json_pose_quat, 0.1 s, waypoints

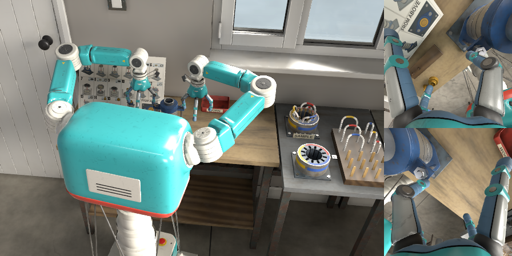R 430 -149 178, 1 2 -100, 15 -99 -1, 95, tips 0 -52 123, 95 0 109, 0 57 123, -95 0 109. L 407 95 181, -1 0 -100, 15 -99 -1, 94, tips 0 51 124, 96 0 109, 0 -56 123, -97 0 108. Camera -933 -469 1247, 74 18 -65, 25 -97 2
{"right": {"position": [0.430, -0.149, 0.178], "rotation": [0.007, -0.997, -0.077, -0.005], "gripper": 0.095, "thumb": [0.000, -0.052, 0.123], "index": [0.095, 0.000, 0.109], "middle": [0.000, 0.057, 0.123], "ring": [-0.095, 0.000, 0.109]}, "left": {"position": [0.407, 0.095, 0.181], "rotation": [0.002, -0.997, -0.074, 0.006], "gripper": 0.094, "thumb": [0.000, 0.051, 0.124], "index": [0.096, 0.000, 0.109], "middle": [0.000, -0.056, 0.123], "ring": [-0.097, 0.000, 0.108]}}

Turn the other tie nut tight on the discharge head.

{"right": {"position": [0.440, -0.167, 0.178], "rotation": [0.004, -0.997, -0.076, 0.000], "gripper": 0.101, "thumb": [0.000, -0.058, 0.123], "index": [0.097, 0.000, 0.108], "ring": [-0.097, 0.000, 0.108]}, "left": {"position": [0.397, 0.113, 0.181], "rotation": [-0.003, -0.997, -0.079, 0.006], "gripper": 0.100, "thumb": [0.000, 0.057, 0.123]}}
